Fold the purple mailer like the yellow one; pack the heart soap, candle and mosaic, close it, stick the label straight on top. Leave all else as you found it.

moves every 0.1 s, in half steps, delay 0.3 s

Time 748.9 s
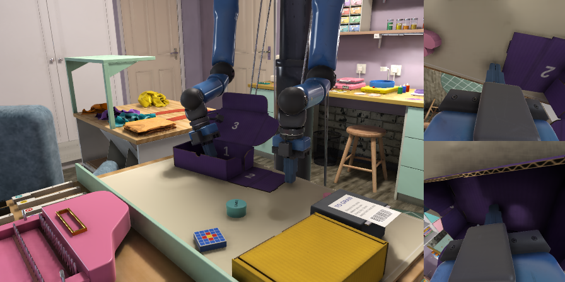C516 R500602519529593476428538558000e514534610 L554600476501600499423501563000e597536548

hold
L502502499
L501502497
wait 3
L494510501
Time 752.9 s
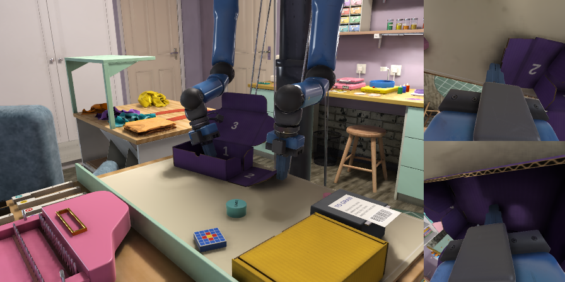C516 R499602519529593476428537558000e514534610 L547597478493600506424491564000e596536546

L467498528520498521500
L469488527513498516500
L471476526505500511500
L471472526501500506500
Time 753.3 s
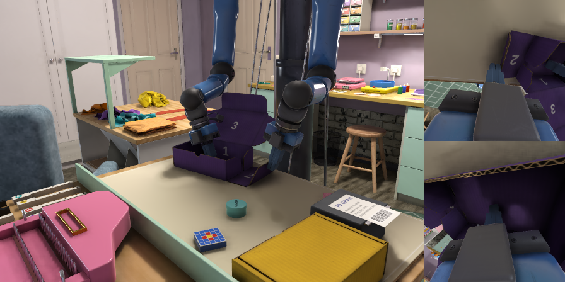C516 R499602519529593476428537558000e514534610 L541592484475594521428467561000e596536545

L471472526
L471478523500498504500
L477486521501498506531
L483492515502498508500
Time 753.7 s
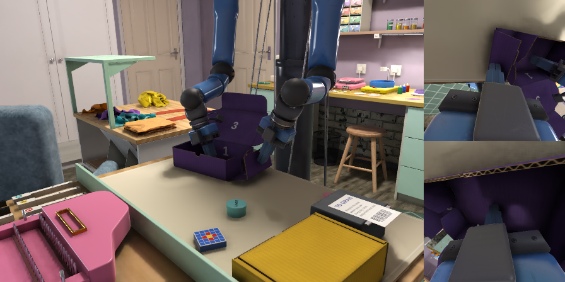C516 R499602519529593476428537559000e514534610 L534587489467591526430458558000e596536546

L487500511504498509500
L489506510507500510500
L489510510508500512540
L489512510510498515540
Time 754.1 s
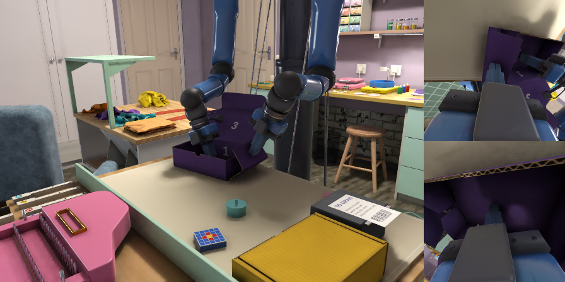C516 R499602519529593476428537558000e514534610 L529583494463589526431455557000e597536549

L486514512511498517520
L479508517510498515500
L473502522507498510486
L469498527501500502500
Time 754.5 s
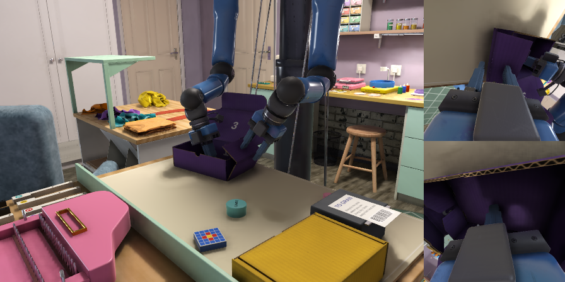C516 R499602519529593476428537558000e514534610 L526584496455583532436445553050e597536549

L469498527493500495507
L477506521486498485500
L487514513478498478500
L493518508474498475500
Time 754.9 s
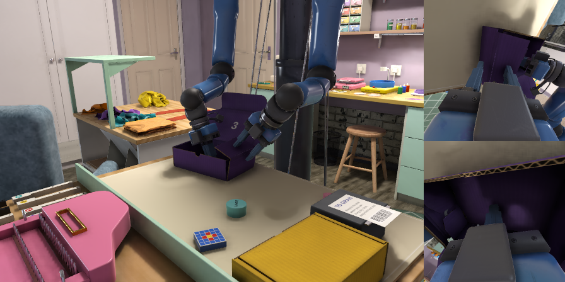C516 R499602519529593476428537558000e514534610 L520585501449578535440438550047e597536550

L495520507473498473500
L496524504473498473500
L499530503475500472496
L502536499477500471500
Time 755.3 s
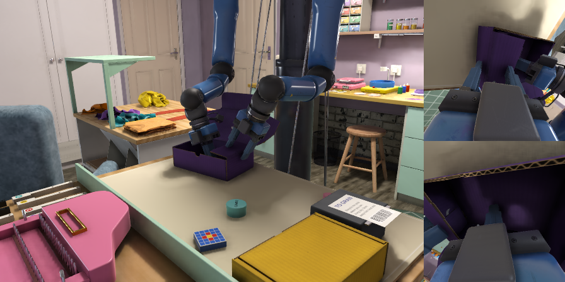C516 R499602519529593476428537558000e514534610 L517586504461589522431455557054e597536552

L505538497478500475484
L507538496482500482500
R503508501499500498500 L509536496485500487500
R496486496496500496500 L507530496487500491500
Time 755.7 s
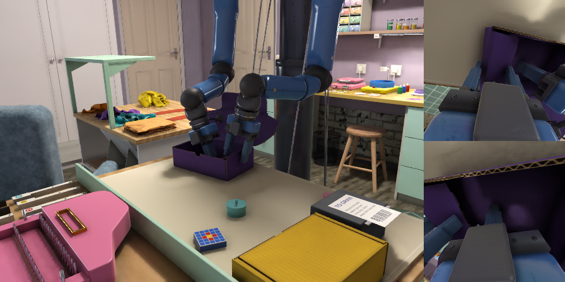C516 R499602519529593476428538558000e514534610 L516592504480598503424483563054e595536553

R487460488490502489500 L505530497488500495482
R479430477483502484500 L506516495489500492500
R482414469479502481500 L512508496490500489474
R504424446479504479500 L514502493494500492500
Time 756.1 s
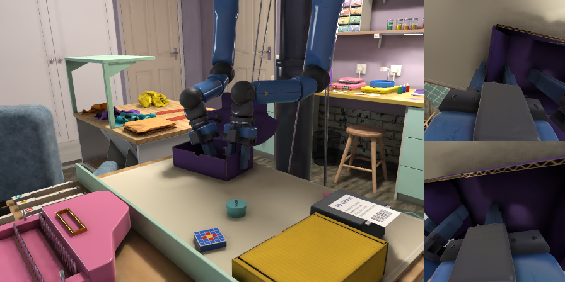C516 R499601519530592476428539558000e514534610 L518598503490599492423498564038e594536553

R530446427479504479500 L516502492496500496500
R550466417482502482500 L514504493
R558482419487502487500
R557498436 L505506497499500498500
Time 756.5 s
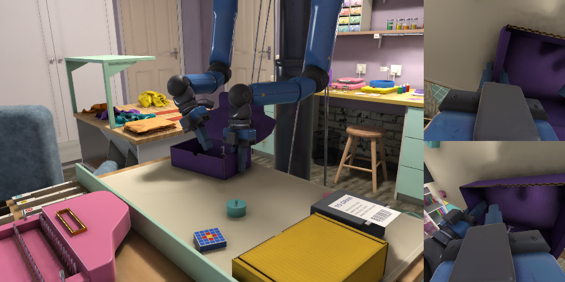C516 R496584511542582461437557553000e511533608 L519600501496599486423506564013e593536553

R550510457 L504506500501500502500
R530510480 L504506503501500502500
L501504502504500503500
L501502502502500504500
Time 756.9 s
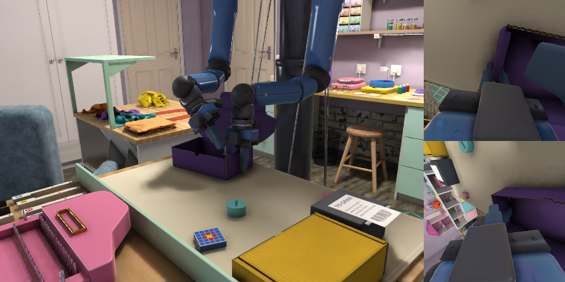C516 R507579493549573453444568547000e510530599 L520600500494599487423504564013e594536554

hold
hold
hold
R503516501497500499500
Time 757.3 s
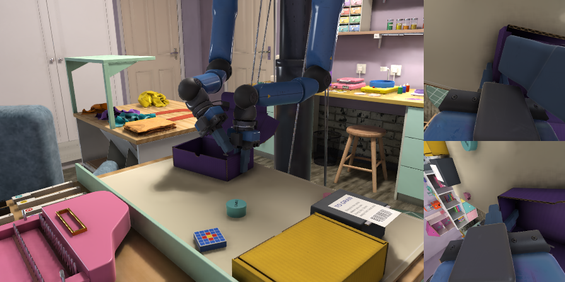C516 R511580490549573453444568547000e511530597 L520601500491599489423500564012e595536554

R503530501
R502534504
R502528504
R504528507
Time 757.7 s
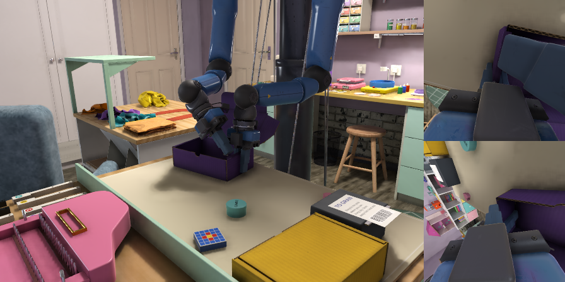C516 R511583490549573452444569546000e511530597 L520601500491599489423500564012e595536554

hold
hold
R504530507 L501500502501500502509
R504534507
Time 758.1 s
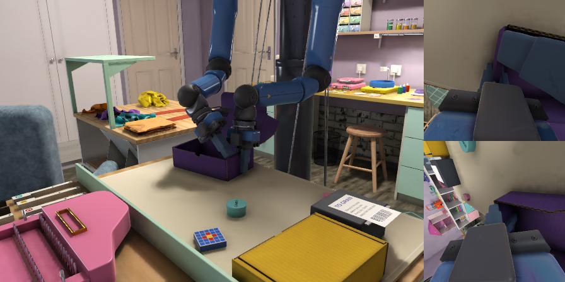C516 R511584489550571451445570545000e511529596 L520601500491599489423501564012e595536554

R503536510
R503538510
R504538509 L501500502500500500509
R504540509
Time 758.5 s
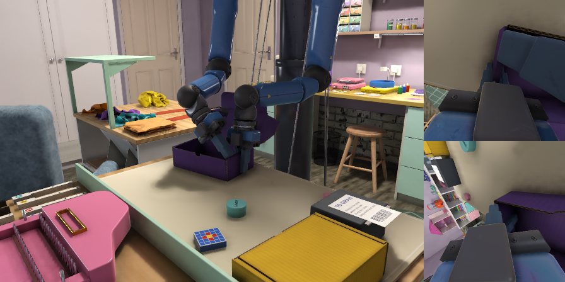C516 R511584489551570450445571545000e510529596 L520601500491599489423500564013e595536554

L501500502502500499509
hold
hold
hold
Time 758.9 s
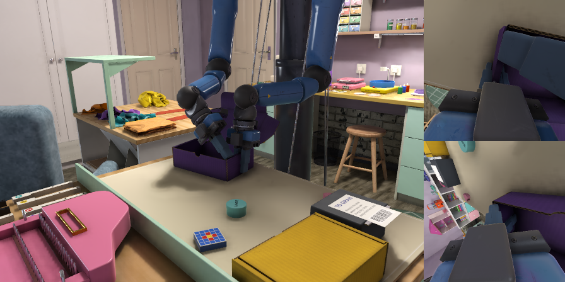C516 R511585490551570450445571544000e510529596 L520601500491599489423500564014e595536554

hold
R506512508504498504500 L501500502500500500530
R504490512
R488468521504498504500
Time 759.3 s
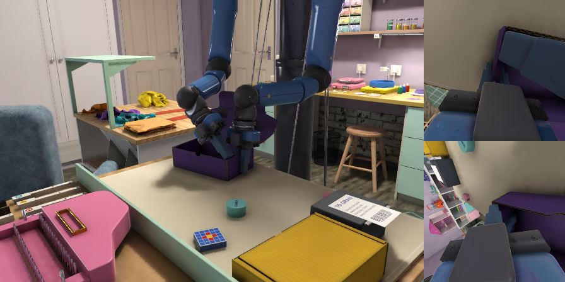C516 R510585490551570450445571545000e510529596 L520601501491599489423500564014e595536553

R467454532
R460464540
R460480540 L502498504
R462488539498500505500 L501478502
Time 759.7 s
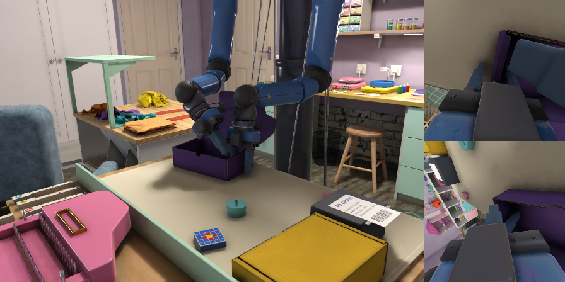C516 R508580493550573453444569546000e511530598 L520601500491599489423500564044e595537554

R462490546499502512500 L501454502
R456486560502504517500 L502430504
R447480573501506520500 L506416504
R442480581501506520500 L526422498502490499500
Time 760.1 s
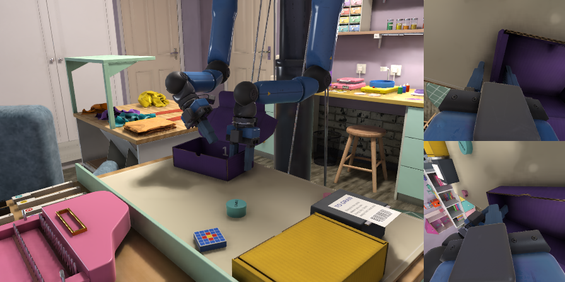C516 R499576502548574452442567545000e510532604 L520597500491599489423500564044e595536554

R440482581501506520500 L551440495504480498533
R439482580502508521500 L570468492505474497500
R441480579502508521500 L580490486506468499500
R441480579502506521500 L585498486506466499500
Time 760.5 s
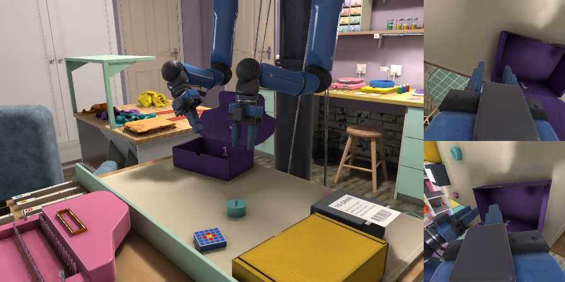C516 R486571517534580451435558549000e512535614 L524580500492599490420500560044e596536554

R440482581502506521500 L586498488505466497500
R438482582500506522500 L584498489505466497500
R438482581500506522500 L584498489505466497500
R438482581502506521500 L583498487504468496500
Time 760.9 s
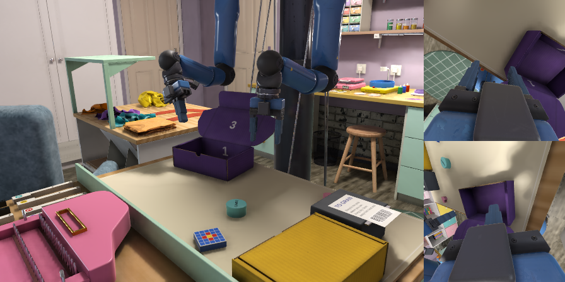C516 R473566535518585450429546553000e517536624 L541576497494600493408498539072e602537558

R438482581502508521500 L583500487504468496500
R438480581502508521500 L585500486505466497500
R441480579502506521500 L583498487505466497500
R449484568501506520500 L571498489504472498500
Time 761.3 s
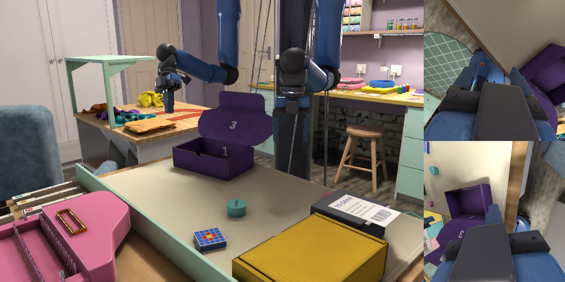C516 R461562550504587450425536556000e521537629 L557575494497600496402498517077e606537563

R460490554500504513500 L555500493504480498500
R478496531501502506500 L530502498502490499500
L511502499
L503502501499500498500
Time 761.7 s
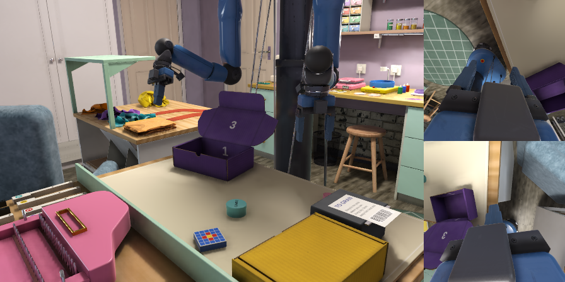C516 R448557566488586451424524560000e525537631 L574574491499600499400499493077e607537567

hold
hold
B504503500
B510508500
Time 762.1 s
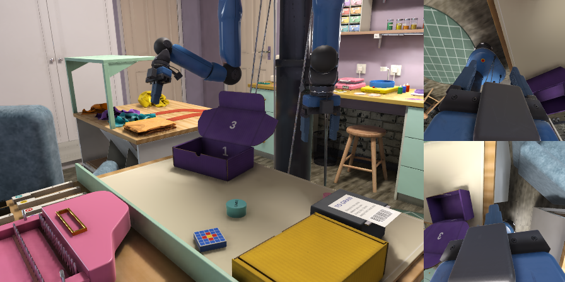C516 R445556570486586452423521561000e524537631 L577574491500600500401500488077e606537567

B517513500
B524518500
B529522500
L503506496 B532524500
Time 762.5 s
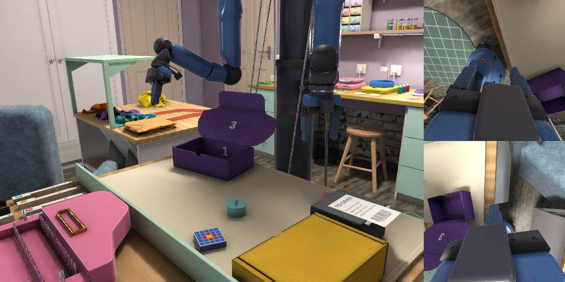C516 R445556568486586451423522561000e524537629 L577574488500600499401500488077e606537565

B533525500
B534525500
B532524500
B529522500
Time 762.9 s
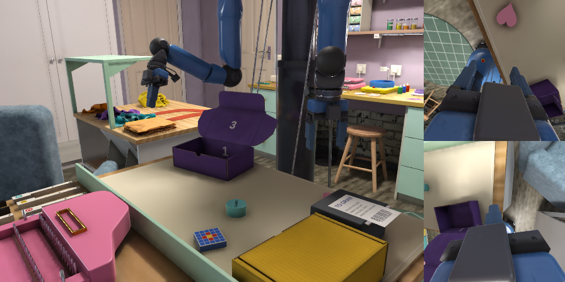C516 R444556552486586452423521561000e523537614 L576574473500600500401500488077e605537550

B525520501
B521516501
B514510500
B506505499
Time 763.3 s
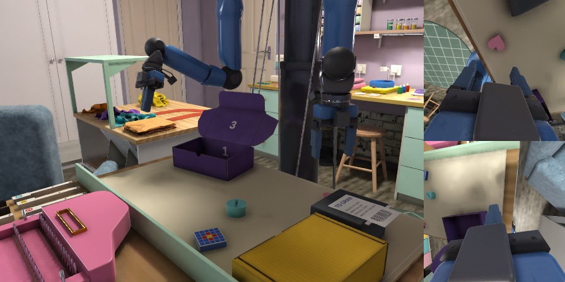C516 R442556532486586452423521561000e522537596 L575574453500600500401500488077e604537532

hold
hold
hold
hold
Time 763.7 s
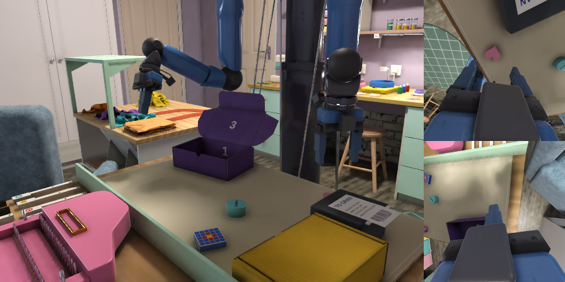C516 R442557525486586452423521561000e521537587 L574575446500600500401500488077e603537523

hold
R502500499 L504520500 B500500500
L508538503
L507552505
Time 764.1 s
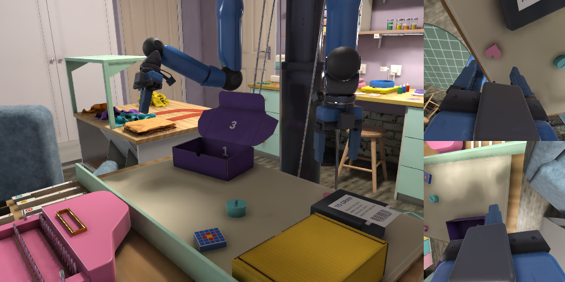C516 R442556527486586451423521561000e521537588 L574574448500600500401500488077e603537524

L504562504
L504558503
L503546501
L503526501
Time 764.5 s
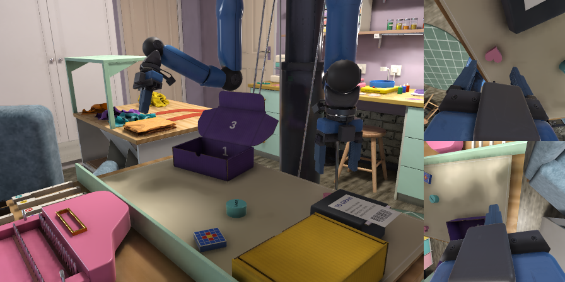C516 R442556526486586451423521561000e521537587 L575583448500600500401500488077e604536525

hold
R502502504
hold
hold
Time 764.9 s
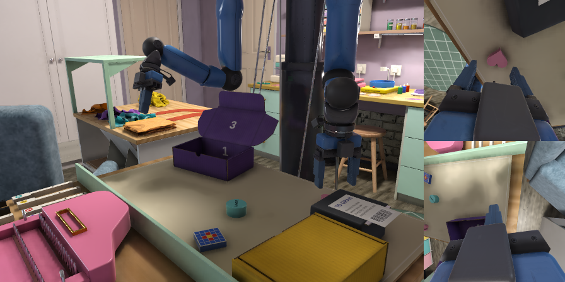C516 R442556526486586452423521561000e521537588 L575591448500600500401500488077e604536526

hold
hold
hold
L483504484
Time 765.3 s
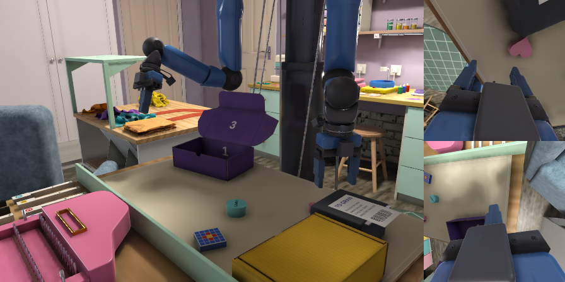C516 R442556526486586451423521561000e521537588 L575591448500600500401500488077e604536527

L463504462
L446504446
L438510439
L454526454
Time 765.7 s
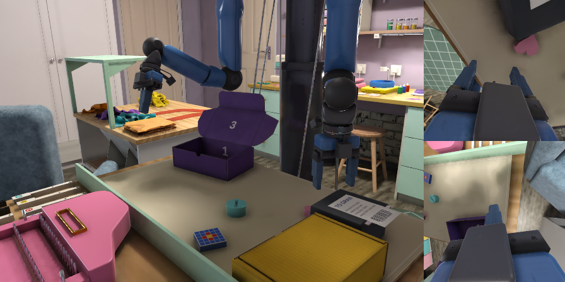C516 R442556526486586451423521561000e521537588 L572591445500600500401500488077e604536525

L477542476
L493546495
L502542504
L504524503
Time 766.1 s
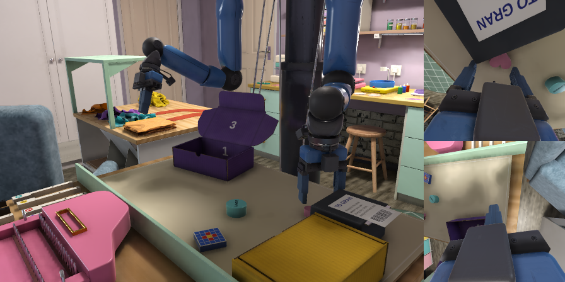C516 R442556526486586452423521561000e521537588 L561595434500600500401501488077e598537510

hold
L501502502
L502502504500500500497
hold
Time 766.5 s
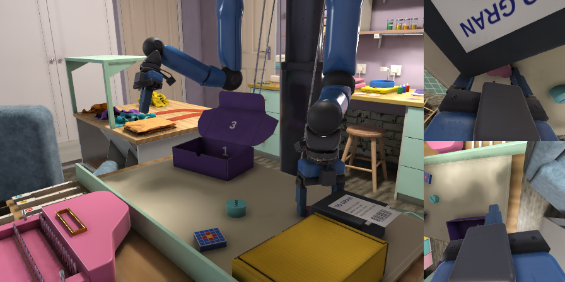C516 R442556526486586451423521561000e521537588 L561602433500600500401500488077e597537509

hold
hold
L503502501500500500497
hold
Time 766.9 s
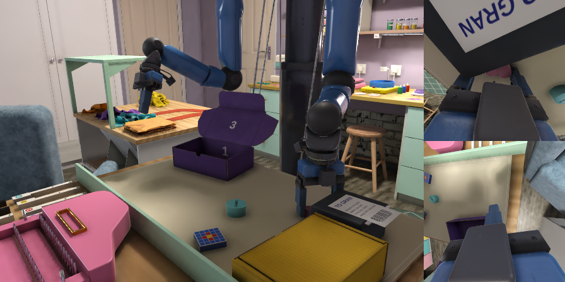C516 R442556526486586452423521561000e521537588 L561602433500600500401500488077e597537509

L501500502500500500497
L501500502
L503500501500500500497
hold
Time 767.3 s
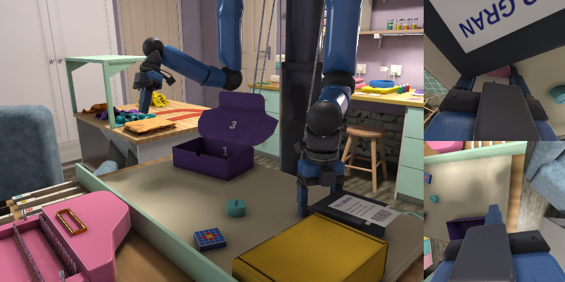C516 R442556526486586452423521561000e521537588 L561603433500600500401500488071e597537509

L501502502500500500497
hold
L502500504500500500497
L504500503
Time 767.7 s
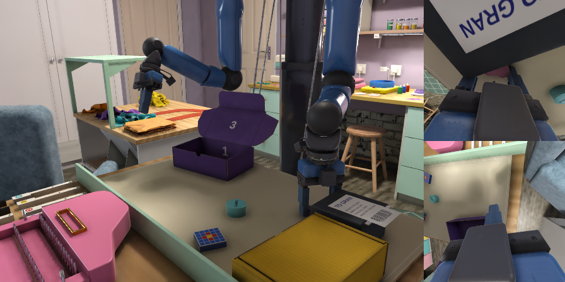C516 R442556526486586452423521561000e521537588 L561602433500600500401500488065e597537509

L503502501500500500497
hold
L501500502501500502497
hold
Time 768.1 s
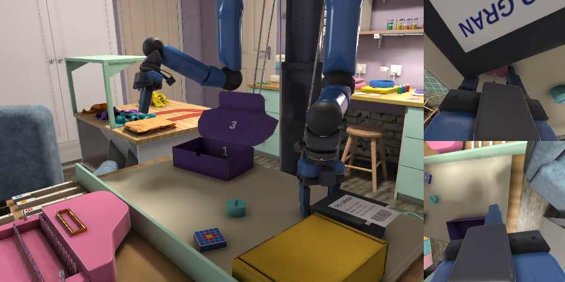C516 R442556526486586452423521561000e521537588 L561602433501600500401501488056e597537509

L504500503498500501497
hold
L501496502
L501474502500500500497
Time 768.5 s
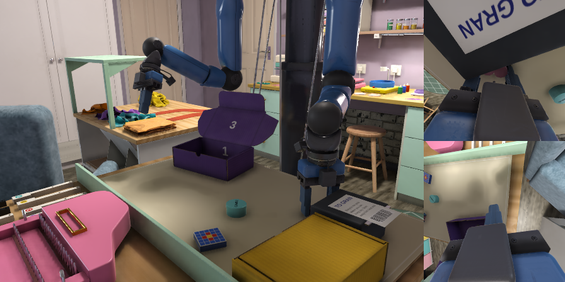C516 R442556526486586452423521561000e521537588 L560602433500600501401500488054e597537508

L501446502
L504420503
L499406507
L482420527500502500500
